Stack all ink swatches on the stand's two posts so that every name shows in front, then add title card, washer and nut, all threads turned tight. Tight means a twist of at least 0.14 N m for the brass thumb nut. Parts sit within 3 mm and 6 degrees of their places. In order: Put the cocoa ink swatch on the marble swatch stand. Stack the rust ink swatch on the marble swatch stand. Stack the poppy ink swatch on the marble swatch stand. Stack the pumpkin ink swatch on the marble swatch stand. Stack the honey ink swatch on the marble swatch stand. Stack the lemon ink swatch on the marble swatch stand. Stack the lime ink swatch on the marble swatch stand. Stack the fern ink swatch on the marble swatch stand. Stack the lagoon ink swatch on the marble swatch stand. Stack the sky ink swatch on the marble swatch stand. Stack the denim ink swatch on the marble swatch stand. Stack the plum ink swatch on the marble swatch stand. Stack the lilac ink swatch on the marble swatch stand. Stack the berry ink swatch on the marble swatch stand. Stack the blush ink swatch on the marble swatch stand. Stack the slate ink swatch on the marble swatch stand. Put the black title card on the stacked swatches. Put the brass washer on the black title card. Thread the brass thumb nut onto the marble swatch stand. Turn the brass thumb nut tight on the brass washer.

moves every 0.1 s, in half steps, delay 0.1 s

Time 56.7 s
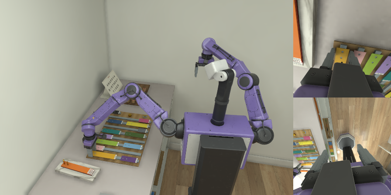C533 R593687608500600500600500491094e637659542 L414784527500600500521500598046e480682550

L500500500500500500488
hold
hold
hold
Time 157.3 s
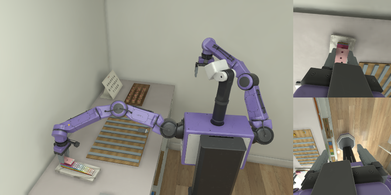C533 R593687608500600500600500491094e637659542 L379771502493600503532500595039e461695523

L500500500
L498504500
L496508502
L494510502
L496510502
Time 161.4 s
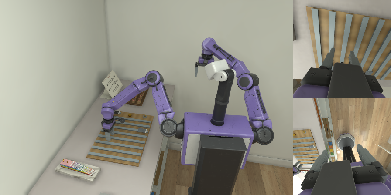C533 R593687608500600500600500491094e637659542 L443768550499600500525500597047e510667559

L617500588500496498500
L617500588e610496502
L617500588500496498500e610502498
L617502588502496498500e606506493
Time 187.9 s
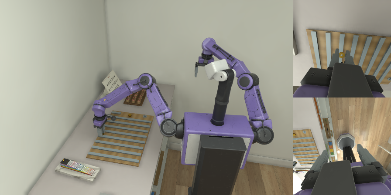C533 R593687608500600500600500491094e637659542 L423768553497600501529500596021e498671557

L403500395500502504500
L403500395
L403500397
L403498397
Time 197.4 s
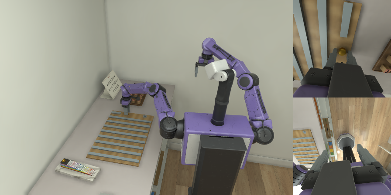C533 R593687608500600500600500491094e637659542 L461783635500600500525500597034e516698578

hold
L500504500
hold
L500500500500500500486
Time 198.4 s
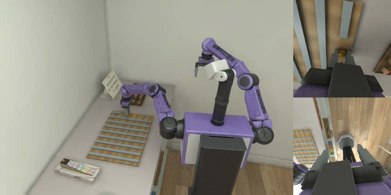C533 R593687608500600500600500491094e637659542 L461785635500600500525500597025e515700578

L489422481e511452489
L476404461e509438484
L458414430e503430478
L441438407e495438474
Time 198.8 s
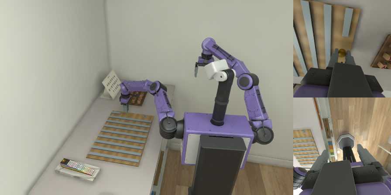C533 R593687608500600500600500491094e637659542 L460777633500600500525500597025e517693576

L430468389498502500500e485450477
L424488384e477462477
L424498380e471468477
L426500380500502500500e465476478
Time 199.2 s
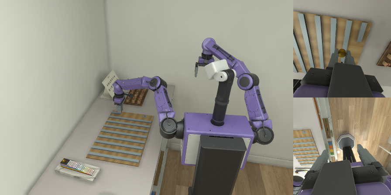C533 R593687607500600500600500491094e637659542 L450766618500600500526500597025e515683572

L426500380e461480478
L426498380e455484476
L424500380e449486475
L424500382498502500500e444490471
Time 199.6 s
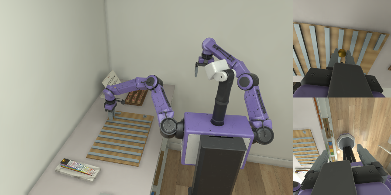C533 R593687608500600500600500491094e637659542 L436766595500600501527499596025e509679568

L426500382e442494469
L426498382e440498467
L426498380500502500500e438500463
L424498380e434504459
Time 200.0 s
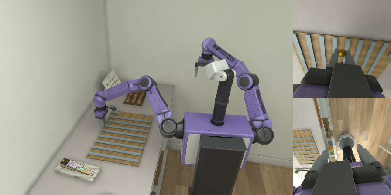C533 R593687608500600500600500491094e637659542 L423766575500600500528500596025e499678563

L424500380e432508455
L424500380e431512451
L426500382500502502500e431516447
L426500382e433520443
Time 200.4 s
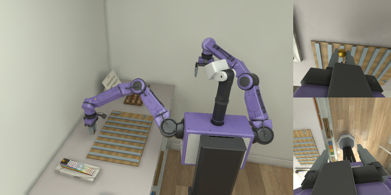C533 R593687608500600500600500491094e637659542 L410766554501600500529499596025e487679555

L426500382e433524437
L426500380e433532433
L424500382498502500500
L424498382
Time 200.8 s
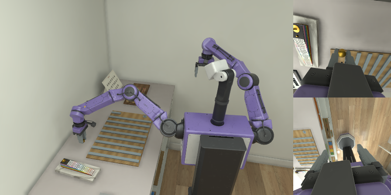C533 R593687608500600500600500491094e637659542 L397766534500600501530499595025e475683544

L424498382
L426500382500500502500
L435504395
L446508415
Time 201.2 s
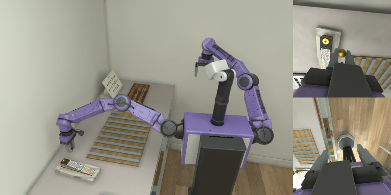C533 R593687608500600500600500491094e637659542 L384766514501600500531500595025e464692529

L465516448e478560451
L483520477e487544481
L496514494e496520500
hold
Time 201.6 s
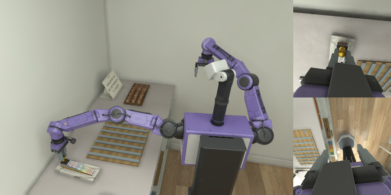C533 R593686607500600500600500491094e637659542 L377769502501600500531500595025e459702519

hold
L502498500500502500500
L500500500
hold
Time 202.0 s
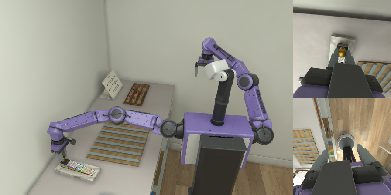C533 R593687608500600500600500491094e637659542 L377770502500600500531500595025e459703519

hold
hold
L502502500
L502506500
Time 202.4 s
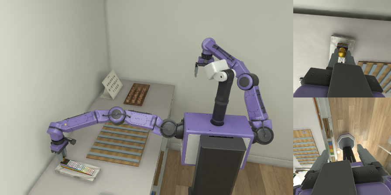C533 R593687608500600500600500491094e637659542 L377770502500600500532500595025e459703519

L500510500
L500510500
L500510500
L500508500
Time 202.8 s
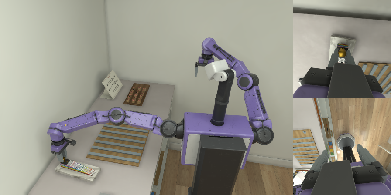C533 R593687608500600500600500491094e637659542 L377771502500600500532500595025e458704519

hold
L500504500
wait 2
L500504500500506500500
L500504500500546500500
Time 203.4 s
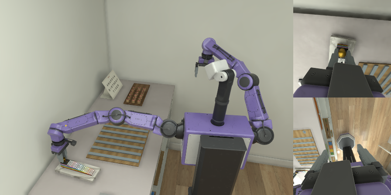C533 R593687607500600500600500491094e637659542 L377772502500600500532500595025e458704519

L500504500500590500500
L500502500500624500500
L500502500500638500500
L500502500500642500500
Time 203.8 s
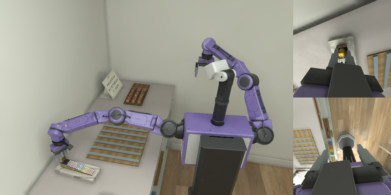C533 R593687607500600500600500491094e637659542 L377772502500600500573500568025e458704519

L500502500500644500500
L500502500500642500500
L500502500500642500500
L500502500500642500500
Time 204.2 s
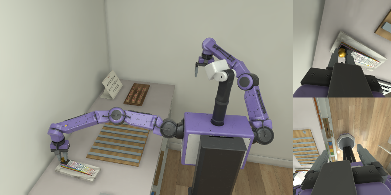C533 R593687607500600500600500491094e637659542 L377772502500600500600500501025e458703518

L500502500500642500500
L500502500500640500500
L500502500500634500500
L500502500500596500500
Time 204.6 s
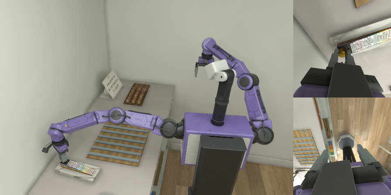C533 R593687607500600500600500491094e637659542 L377772502500600500568500427025e458703518

hold
hold
hold
L500502500500500500500
